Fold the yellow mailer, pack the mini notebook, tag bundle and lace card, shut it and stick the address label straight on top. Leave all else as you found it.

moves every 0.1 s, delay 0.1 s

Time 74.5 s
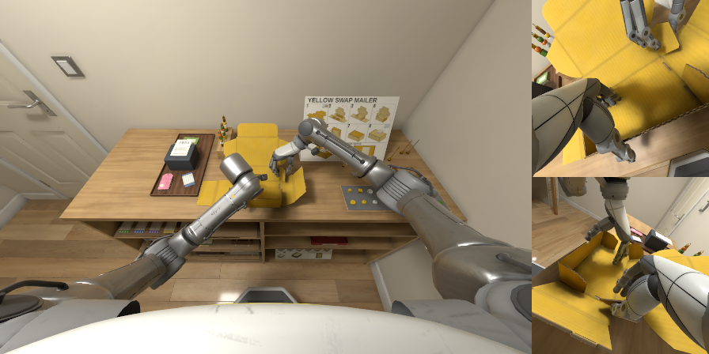C552 R518651374500598483400500503017t515532634i525564635m506567635r489564632e594600315 L481658350502596471508471405100t509506633i525389635m506390635r489388631e427636280 E500552

R496500499500502498500t501504500i500495500m501495500r500494500
R496500500500502498500t501504500i500495500m500495500r500494500 Lm502489500
R497500500t501504500i500495500m500495500
Rt501504500i500496500m500495500
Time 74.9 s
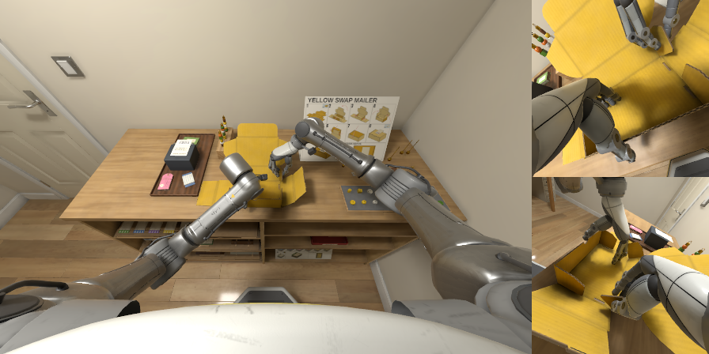C552 R517651374502598483400503505008t516535634i525559636m507561635r489557632e593600315 L481658350502596471508471405100t509506633i525389635m506390635r489388631e427636280 E500552

Rt500501500i500499500m500499500
R500500500501500499500t501508498i499495498m500499499r500497499 Lm502488499
R499500498503502498500t501516494i498491496m499497498r500496498
R497500495506504496500t502521492i497489495m499496497r500496498
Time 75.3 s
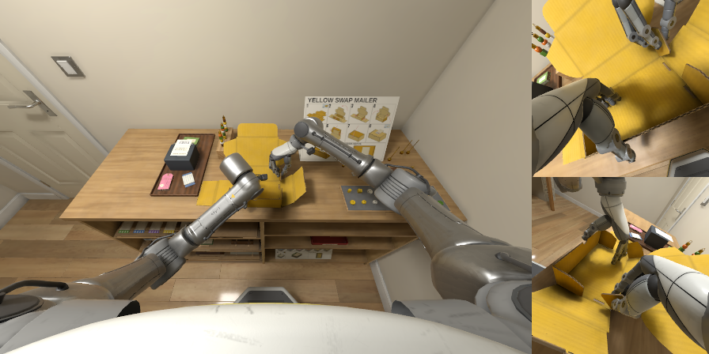C552 R516651374502599483400503505002t517538634i525555635m507557635r489556632e593600315 L481658350502596471508471405100t509506633i525389635m506390635r489388631e427636280 E500552

R497500491511503496500t502519492i497490495r500495498
R499501488516501498500t502520492i497488495m500496498 Lm502487499
R500502487519501500500t501519493
R500503486519501500500t501519493
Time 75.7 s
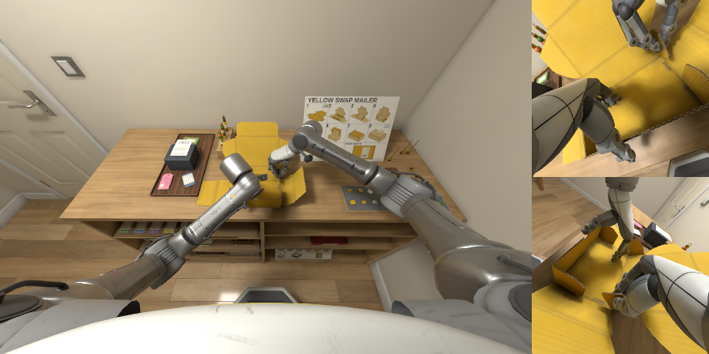C552 R516651371506600502401506510000t517541633i524554635m506556634r489556632e600605308 L481658349502596471508471405100t509506633i525389635m507390635r489388631e427636280 E500552

R500504486519500500500t501519493 Lm502487499
R500505487519500500500t501520493 Lm502487499
R500506487519500500500t501520493m500496499 Lm502486499
R500506488519500500500t501520493
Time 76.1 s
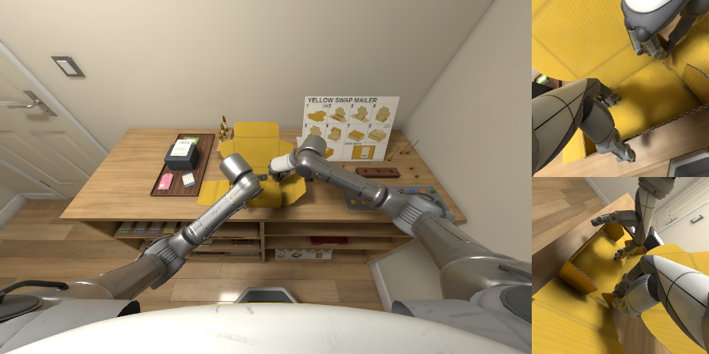C552 R516653367507595529401503512000t517540634i525554635m506556634r489556632e605613297 L481658350502596471508471405101t509506633i525389635m507390635r489388631e427636280 E500552

R499507488519500499500t501520492r500494497
R499509488519500499500t501520492
R499509490518500500500t501520492
R500508491516500500500t501520492 Lm502485499
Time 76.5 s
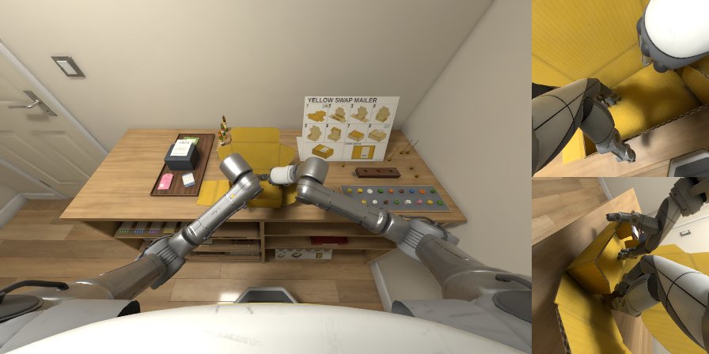C552 R515655363507584554401501512000t517540634i525554635m506555635r489555632e606623283 L481658350502596471508471405101t509506633i525389635m507390635r489388631e427636280 E500552

R500507493513501500500t501520492m500496498
R500506494509501500500t501520492 Lm502485498
R500505496506500499500t501519492
R499505498t500519492
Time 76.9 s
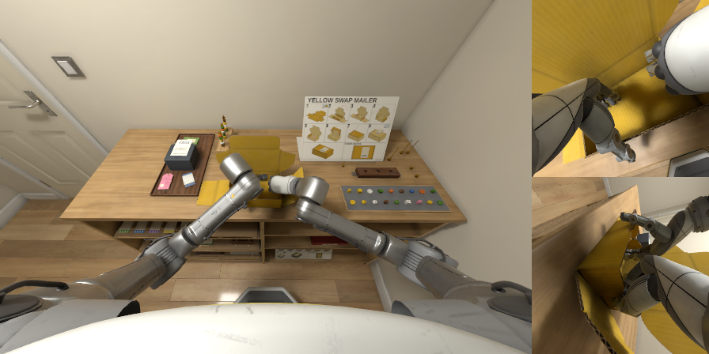C552 R515657362507575566401498512000t517540634i525554635m507555635r489556632e605628275 L481658350502596471508471405101t509506633i525389635m507390636r489388631e427636281 E500552

R500505499t500519492
R500506499t500520492r500495498
R500507499t500520492i498489495 Lm502485498
Rt500520492
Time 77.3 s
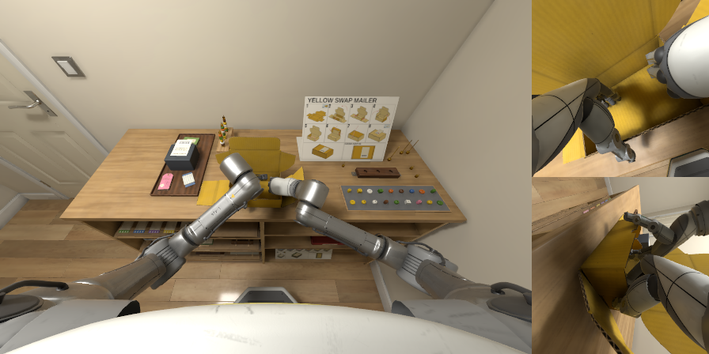C552 R515658362507572569401499512000t517540634i524553635m507555634r489555632e604629274 L481658350502596471508471405101t509506633i525389635m507389635r489388631e427636281 E500552

Rt500520492i497490495 Lm502485498
Rt500521492i496491496
Rt500521492 Lm502484498
Rt500520492 L499503499501501499500
Rt500520492i499489495 L497496500508502500500
Rt500520492 L496490500514502501500
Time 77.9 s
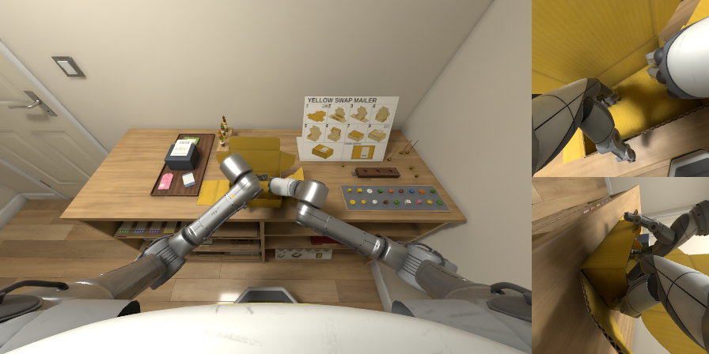C552 R515658362507572569401499512000t517540633i523553635m507555634r488555632e604629274 L481658350502597475508475404104t509506633i525389635m508379635r489388631e425637279 E500552

Rt500520492i498490495 L496485499517502501500m499507501
Rt500521492i497491496 L495484498518502500500m498513502
Rt500521492 L494486498518501500500m498513502
Rt500520492 L490488498518499501500
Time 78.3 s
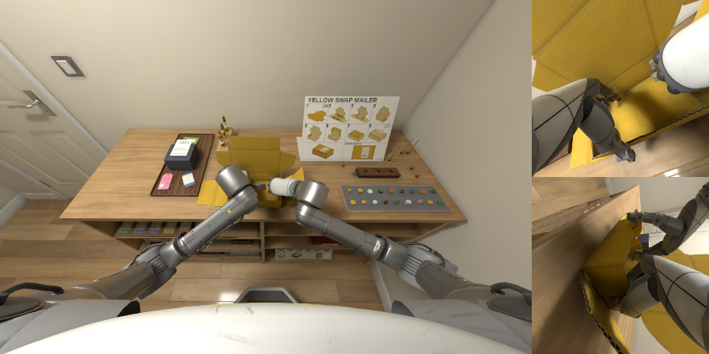C552 R515658361507572569401499512000t517540633i525553635m507554634r488554632e604629273 L479653350500600496505496400104t509506633i525389635m507382635r489388631e420638274 E500552

Rt500520492 L485489499518498501500m500503500
Rt500520492 L477492500513497501500e477498484
Rt500520493 L472496501506496500500e478496490
Rt500520493 L477500503499497500500e487496497
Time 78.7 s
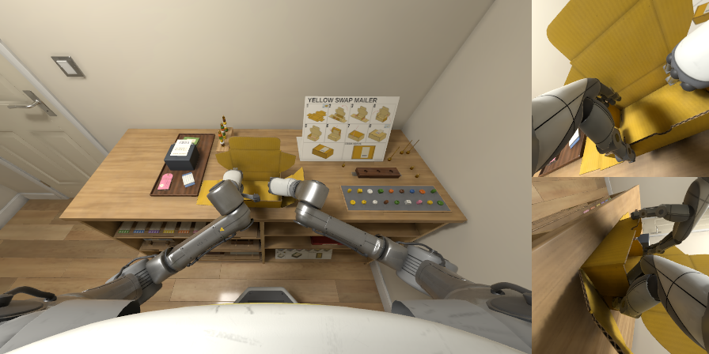C552 R515658361507572569401499512000t517540633i525553635m507554634r488554632e604629273 L473649351498598519508520402101t509506633i525389635m507389635r489388631e412638266 E500552

Rt500520492 L490503503494499500500e497497504
Rt500521492 L500503502495502500500e499497507
Rt500521492 L504502500498505500500
Rt500520492 L504502499499506500500
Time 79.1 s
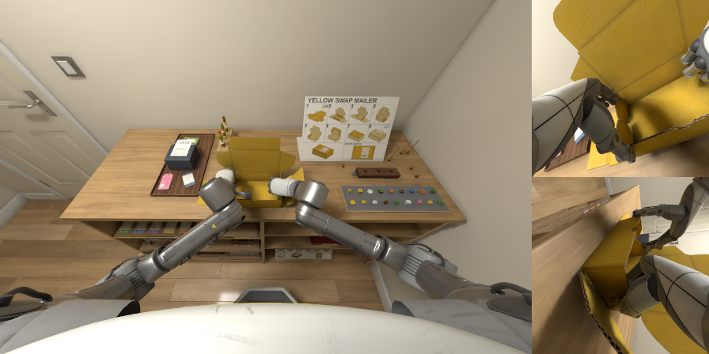C552 R515658361507572569401499512000t517540634i525553635m507554634r488554632e604629273 L468649352498599515509515402102t509507633i525389635m506389635r489388631e408637267 E500552

Rt499520492r500495498 L504503500499506500500
Rt499520492 L503505500
Rt499520492 L502507500
Rt499521492 L502508499498501499500m502501501
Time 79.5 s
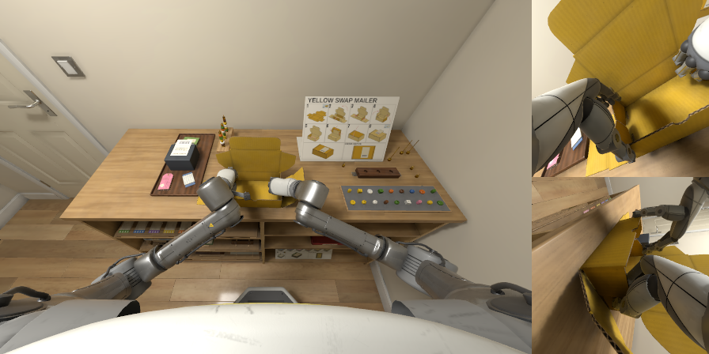C552 R515658362507572569401499512000t517539633i525553635m507554634r488554632e605629273 L469650353499599516503516401102t509507633i525389635m505388635r489388631e407636267 E500552

Rt499520492 L502508500
Rt499520492 Lm503502502
Rt499520492 Lm504502502
Rt499521492
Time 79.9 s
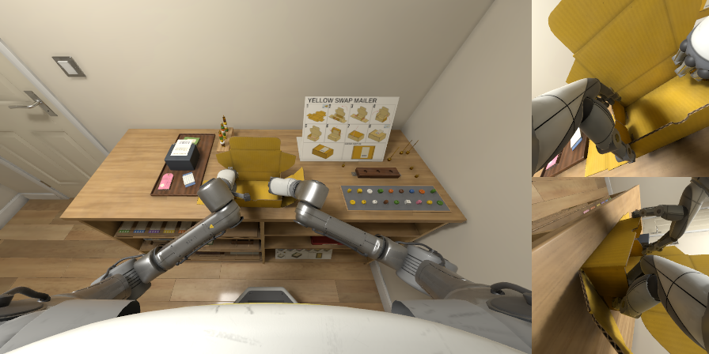C552 R515658362507572569401499512000t517539633i525553635m507554634r488554632e604629274 L469650353499599517503517401102t509507633i525389635m505388634r489388631e407636267 E500552

Rt499520492
Rt499520492 Lm505502503
Rt499520492
Rt499518494i497492497
R500504499t499507498i499497499m500499499r500498499 L502509500
R499501499500500500500t500499500i501500500m500501500r500501500 L500503500m498500499
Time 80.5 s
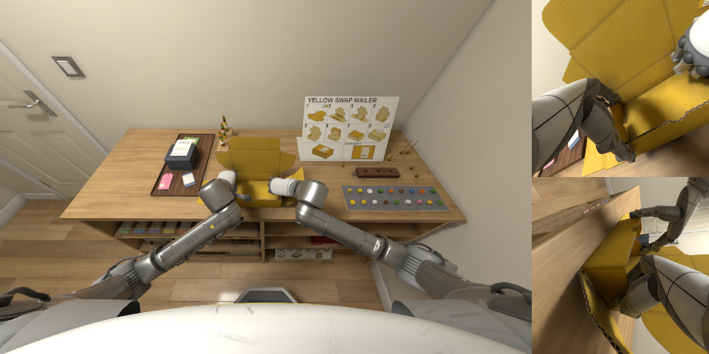C552 R515658362507572569401499512000t517539633i524553635m507554634r488554632e604629273 L469652353499599515502515401101t509507633i525389635m509390637r489388631e407636266 E500552

R499500499501500501500i501501500
Rm500501500r500501500 Lr500501500
Rt500500499i500501499m500502500r500501500 Lm499499499
R500499498t500499499i500503499m500503500r500503500
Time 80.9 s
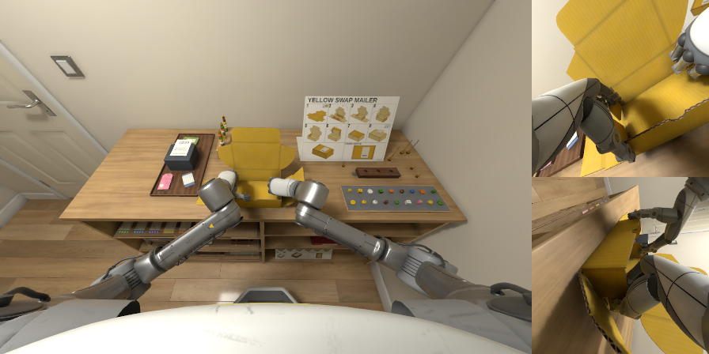C552 R515657361507572569401498512001t516537634i526554635m507556634r488556632e604629272 L469652352500599514502514401101t509506633i525389635m507390636r488388631e407636266 E500552

R500488492t499495500i500509500m500508501r500507500
R500472485499500500500t498490501i500515501m500512501r500509499
R501463485495498503500t498489501i500516501m500514501r501511499
R503462489491497506500t498489501i500514501m500513501r501514500
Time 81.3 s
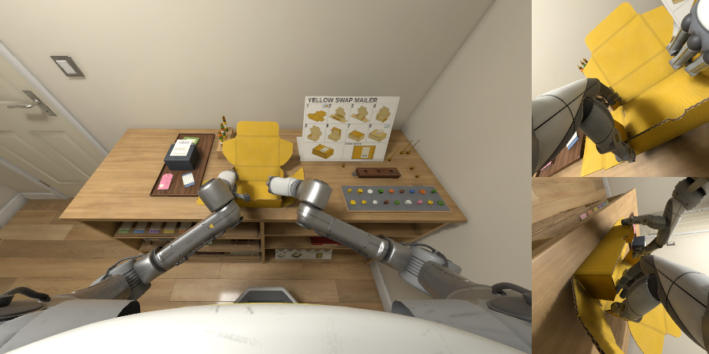C552 R515648356505574567401496511024t515528634i526569635m507568635r488565631e608626274 L469652352500599514502514401101t509506633i525389635m507389635r488388631e407636266 E500552

R504462492489496508500t498490500i499512500m500512500r500512500
R505462493488495508500t498489500i499511500m500511500r500513500
R510470497487494509500t498489500i500511500m500511500r500514500 L500500499
R516479500485494510500t498489499i500511500m500511500r500514500
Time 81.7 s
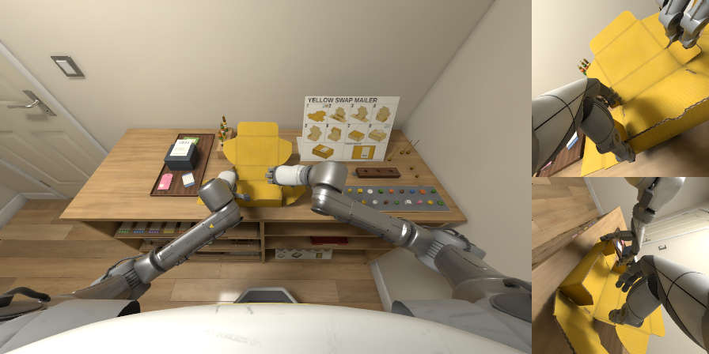C552 R517634353491584554401486505053t513515634i525584635m507583635r489583631e618614282 L469653352500599514502514401101t509506633i525389635m507389635r488389631e407636266 E500552

R520483502485495510500t498489499i500511500m500511500r500512500
R521484503485495510500t498489500i500511500m500511500r500511500
R522487504485494511500m500508500r500508500
R522490505484494511500t500497500 Lt500502501
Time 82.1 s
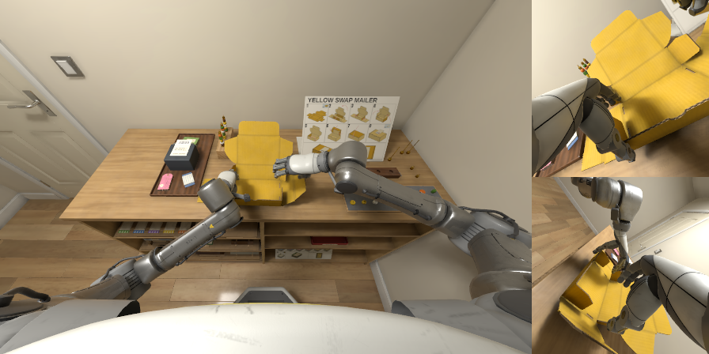C552 R523629353477590536403474502077t511502634i525596635m507596635r489597631e627601285 L469653352500599514502514401100t509506633i525389635m507389635r488389631e406636265 E500552

R524494506484495511500t500501500 Lt500503500
R524499507485495511500t500503500
R522505508485495511500 Lt500501500
R518511507486495510500
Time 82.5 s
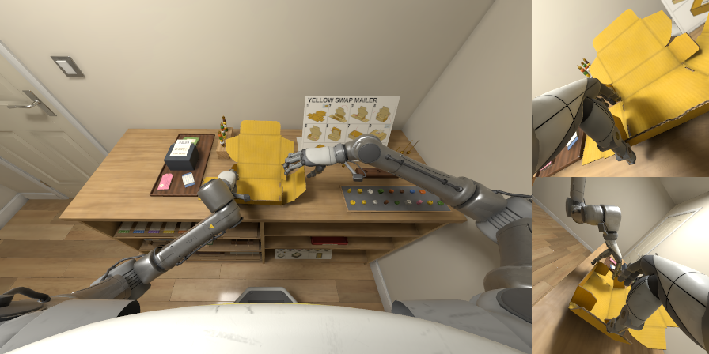C552 R534629355458590511409458502079t511503634i525598635m507598635r489599631e634589286 L469653352500599514502514401104t509509633i525389635m507389635r488389631e406636265 E500552

R505521505490496507500
R490530503
R476515501
R466489499
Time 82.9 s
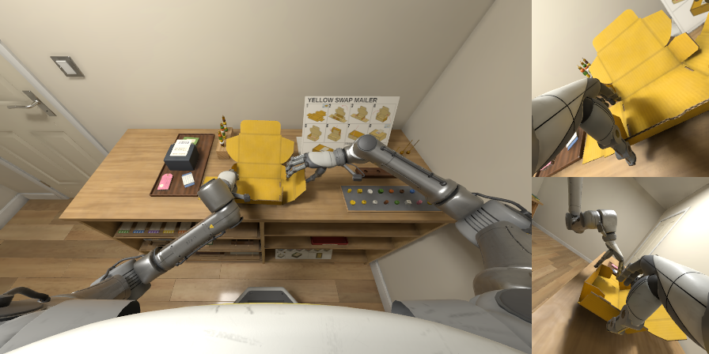C552 R531637356452588501412452503079t511503634i525598635m507598635r489599631e628597288 L469653352500599514502514401104t509509633i525389635m507389635r488389631e406636265 E500552

R458476499
R454479499e482495525
R452487500e478499526
R452495500
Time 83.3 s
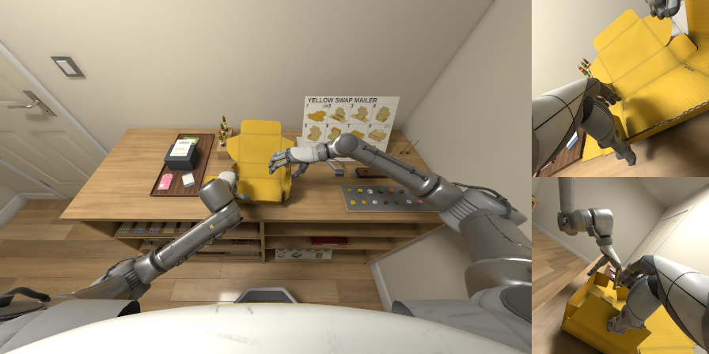C552 R512630357453588502412453503079t511503634i525598635m507598635r489599631e621595298 L469653352500599514502514401104t509509633i525389635m507389635r488389631e406636265 E500552

R458505500
R465512500
R475516499
R483517498
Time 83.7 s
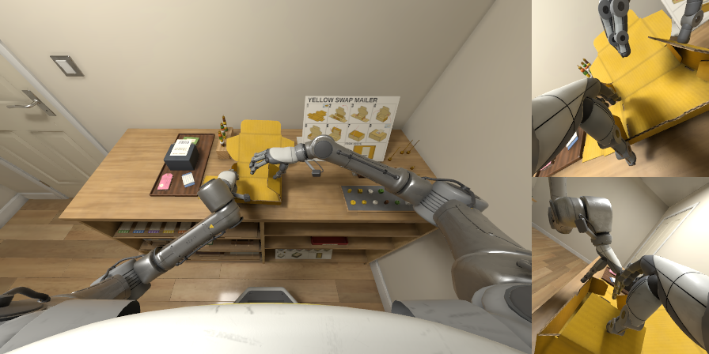C552 R498634357453588501412453503081t510501634i525598635m507598635r489599631e611599304 L469652352500599514502514401104t509509633i525389635m507389635r488389631e407636265 E500552

R491520498t501504500
R495522498500500500500
R498525499500500496500 Lt500499500
R500528499500500490500
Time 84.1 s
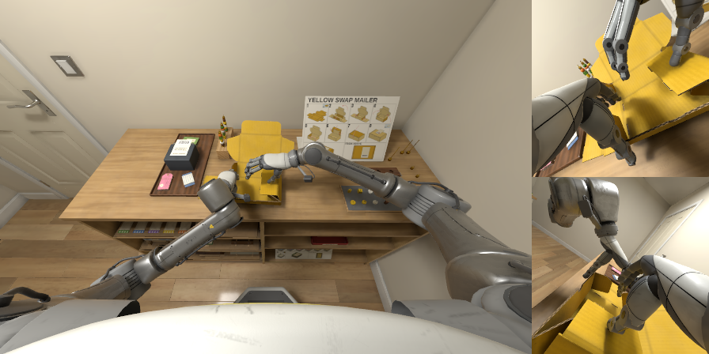C552 R495642358455589502411455502074t512507634i525598635m507598635r489599631e608603304 L469652352500599514502514401104t509509633i525389635m507389635r488389631e407636265 E500552

R503529498499500486500
R505534498499500485500t498490500
R503533497498500490500t497483501e493501504
R501528496t496475502
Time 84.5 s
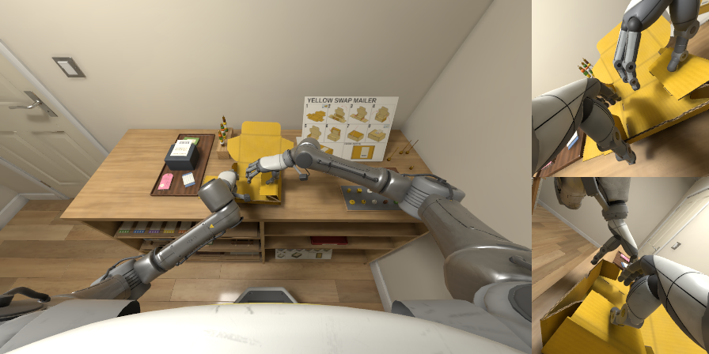C552 R497646360473596503404473502058t514524631i525598635m507598635r489599631e605599310 L469653353500599514502514401103t509508633i525389635m507389635r488389631e406636267 E500552

R497510496498500506500t495469502
R495490495499500514500t494465501
R507474496499500518500t494463499
R526463496500501518500t496472496
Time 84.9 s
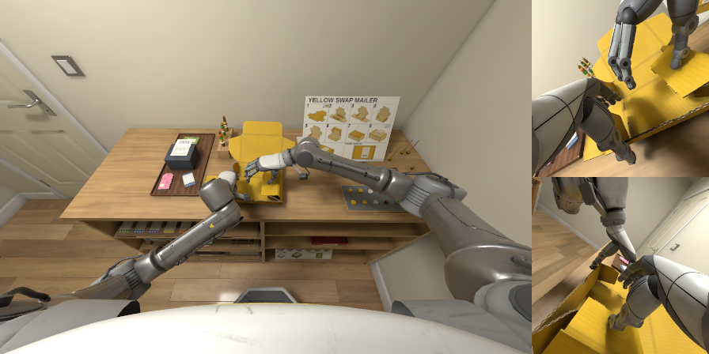C552 R497641357463593501407463502087t510495633i525598635m507598635r489599631e609598307 L469653352500599513502513401103t509508633i525389635m507389635r488389631e407636265 E500552

R535468496501501513500
R535484496t500499499
R533494498t501505501
R531497499t500503501i500499500m500499500r500499500
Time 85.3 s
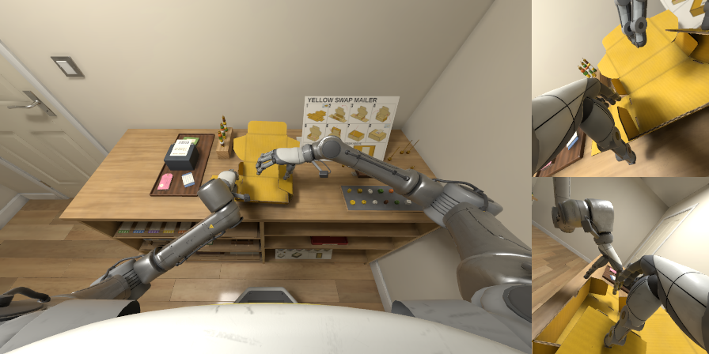C552 R508632357453588503412453503096t508486631i525598635m507598635r489599631e617597301 L469652352500599514502514401103t509508633i525389635m507389635r488389631e406636266 E500552

R530497498501501503500t501510502i500495500m500495500r500495500
R530497497503502506500t502513502i500492500m500492500r500492500
R530496497504503507500t502516502i500490500m500490500r500490500e517504476
R529496497505503507500t502514501i500489500m500490500r500489500e515504475
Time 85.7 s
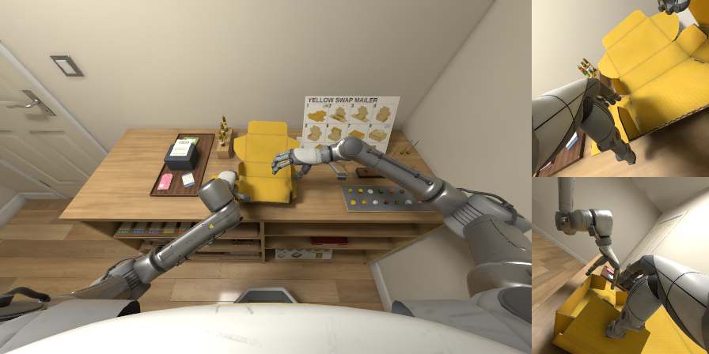C552 R522630356447585507415447503073t510500634i525590635m507591635r489591631e627596289 L469652352500599514502514401103t509508633i525389635m507389635r488389631e406636265 E500552

R527499498505504507500t502512500i500495500m500494500r500494500e512508474
R525504498505504507500t502511500i500495500m500495500r500495500e507513475
R522510500505503507500t502511500i500496500m500496500r500496500e502518477
R520516501505503507500t500502500i500498500m500499500e497521479
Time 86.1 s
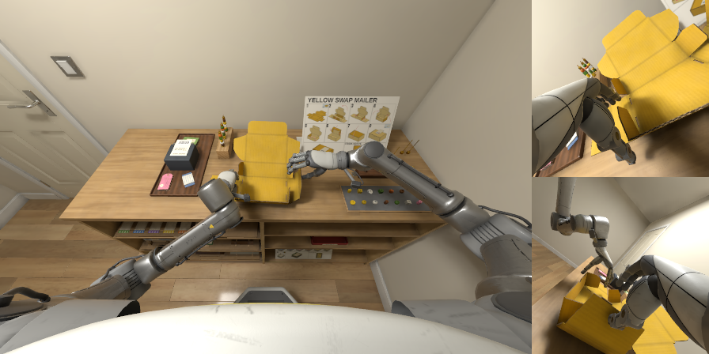C552 R533632357439578517422438503051t513515634i525582635m507583635r489583631e631601278 L469652352500599514502514401103t509508633i525389635m507389635r488389631e406636266 E500552

R516521502504503506500t501514498i499491498m500495499
R512524503504503506500t500501500i500499500m500499500
R509525503503503505500
R508525503503503504500t500498501
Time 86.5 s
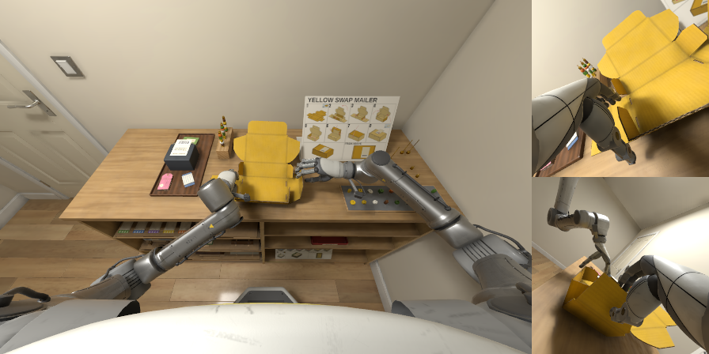C552 R538640358434571523427432503041t514521633i525578635m507580635r489582631e629608272 L469652352500599514502514401103t509508633i525389635m507389635r488389631e406636266 E500552

R507521503503502504500
R506518502503502503500
R503511501
hold
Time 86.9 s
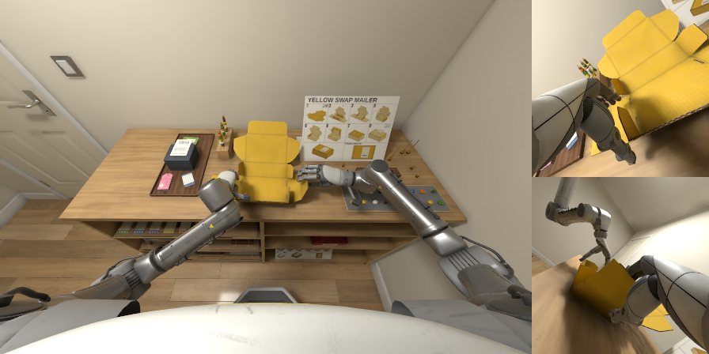C552 R542649360431567528431428502043t514521634i525580635m507581635r489581631e623617268 L469652352500599514502514401103t509508633i525389635m507389635r488389631e406636266 E500552

R499499500500500500500
hold
R499499499
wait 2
R500498498 L499499499
hold
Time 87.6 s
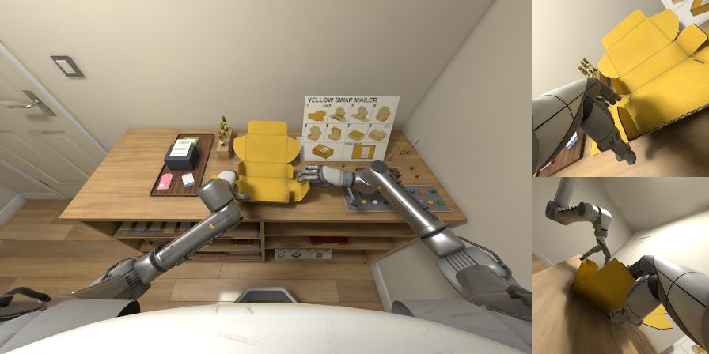C552 R542649360431567528431428502043t514521634i525580635m507581635r489581631e623617268 L469652352500599514502514401103t509508633i525389635m507389635r488389631e406636266 E500552

hold
R499499499
hold
R499495506499499498500t500501500r500498500e501493512 L505499498499501500500
R499485524496498495500t500506499i500497500m500499500e501480533 L521500495495502500500
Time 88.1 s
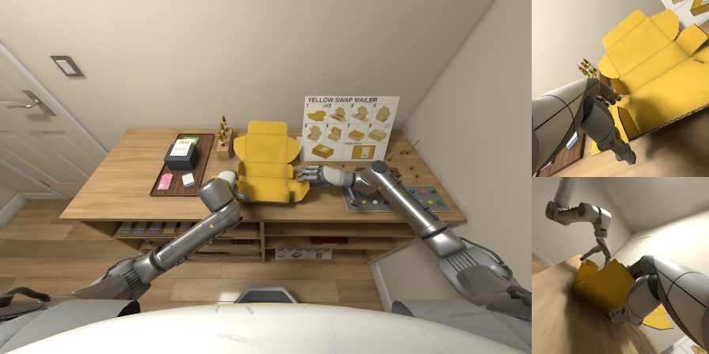C552 R542649360431567528431428502043t514521634i525580635m507581635r489581631e623617268 L469652352500599514502514401103t509508633i525389635m507389635r488389631e406636266 E500552

R499479536493497491500t500501500i500499500m499500500 L535501493491503500500
R497483534490496488500m500499500 L539504495487502500500
R495488526489495487500m500499500 L534505498486501500500
R494490522489495486500 L522505499486501500500
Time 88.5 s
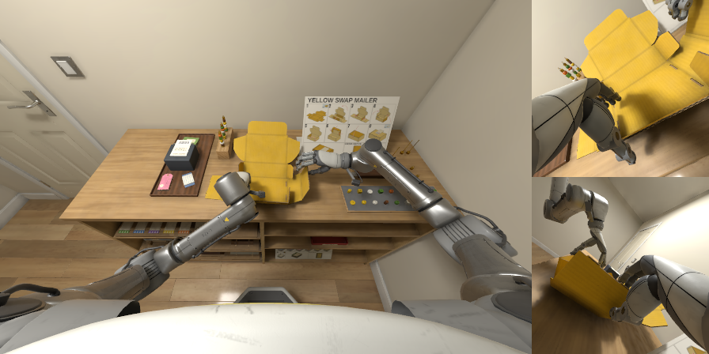C552 R541643372439578516422438506041t514523634i525579635m506580635r489580631e623607284 L483654349500600499499499400103t509508633i525389635m507389635r488389631e417637272 E500552

R493490520489495486500 L510505500485500500500
R490491518489495486500 L504506501485500500500
R489494515489495486500 L503506501487500500500
R488496510490495486500 L501506500491500500500
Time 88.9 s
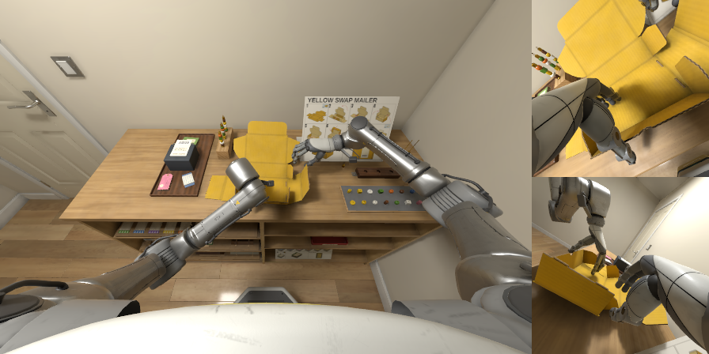C552 R538640381458591495409458508041t514522634i525579635m506579635r489580631e615594305 L488658349499597475499475403103t509508633i525389635m507389635r488389631e428636281 E500552

R487496505490496487500 L501505500495500500500
R486497501490496487500 L499506499497500500500
R484498500489495486500 L499506499497500500500e499499504
R483499501489495486500 Le498499503
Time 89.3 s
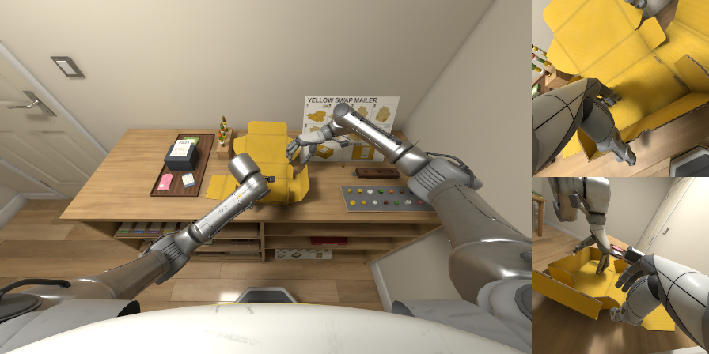C552 R534640382477595478403478507041t514522634i525579635m506579635r489580631e605586317 L488658350499596471499471404104t509510633i525389635m506389634r488389631e429635283 E500552

R486499502491496489500
R492499500495498494500 L499506498m500499502
R498499499499499498500 Lm500498502
Lt500497501m500497502
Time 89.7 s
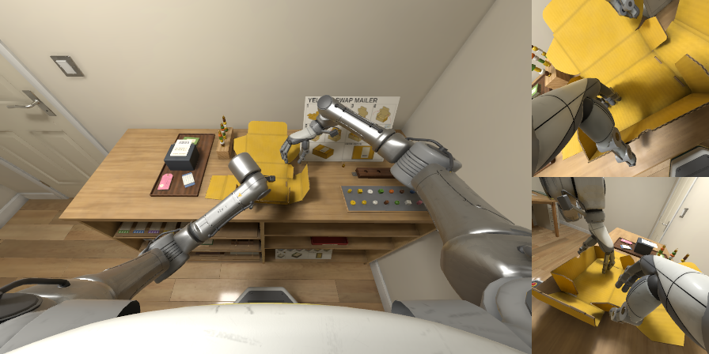C552 R531640382488594469401489505041t514522634i525579635m506579635r489580631e598583322 L489658350499596471499471404104t509510633i525389635m506390635r488389631e429635283 E500552

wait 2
Lm501497502
R499499500 Lt501496500m501496501
R499499500 Lt501496501
hold
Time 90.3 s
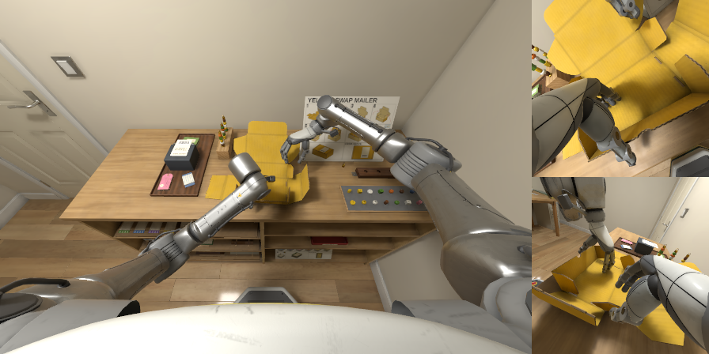C552 R531640383488594470401488504041t514522634i525579635m506579635r489580631e598583322 L489658350499596472499471404102t509508633i525389635m506390635r488389631e429635283 E500552

Lt500498501m501495501
Lt501497501
R499500499t500501500i500499500m500499500r500499500
R498511496498499497500t500503500i500498500 Lm500494500
R496524492495498494500t500501500i500499500e484503505
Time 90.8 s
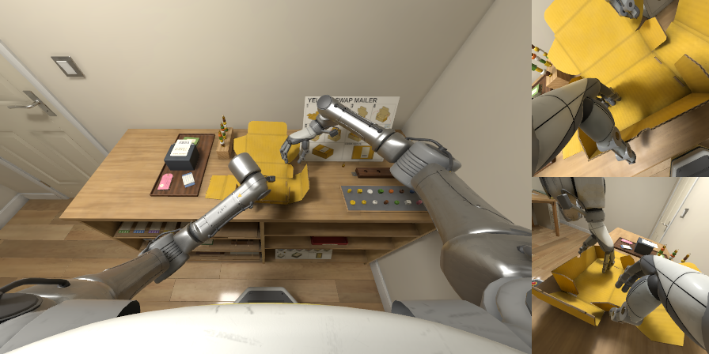C552 R531642382489594469401490504039t514523634i525578635m506579635r489579631e597583322 L488658350499596471499471404102t509507634i525389635m506390636r488389631e429635283 E500552

R496527491
R497521493498499498500t500501500i500499500r500499500 Lm501494500
R498512495499500498500t501504500i500496500m500496500r500496500
R497503497500501498500t501505500i500495500r500495500
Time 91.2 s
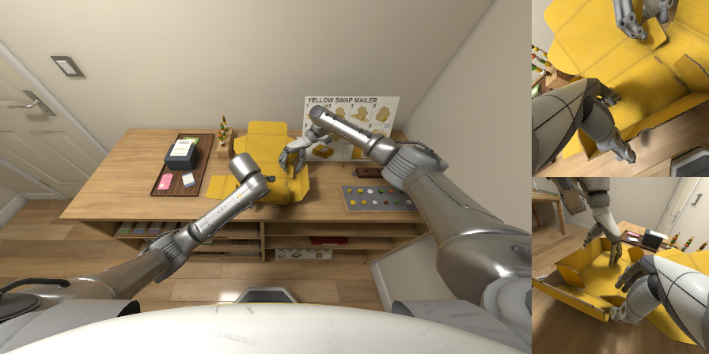C552 R530651379494593464400495503036t514525634i525576635m506578635r489577631e593586323 L489658350499596471499471404102t509507634i525389635m506390635r488389631e429635283 E500552

R496499499500502498500t501504500i500495500m500495500r500495500 Lm501493500
R496499499500502498500t501504500i500495500m500495500r500495500
R495499499500502497500t501504500i500495500m500495500r500495500
R496499500500502497500t501504500i500495500m500495500r500495500
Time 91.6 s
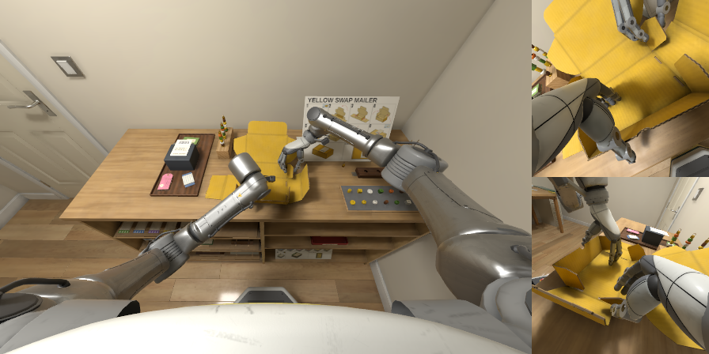C552 R528651379496593464400498506024t515530634i525570635m506571635r489570631e593586323 L489658350499596471499471404102t509507634i525389635m507390635r488389631e429635283 E500552

R495498500500502498500t501504500i500495500m500495500r500495500 Lm501493500
R496499499500502498500t501504500i500495500m500495500r500495500 Lm500492500
R496499499500502498500t501504500i500495500m500495500r500495500
R496499500500502498500t501504500i500495500m500495500r500495500
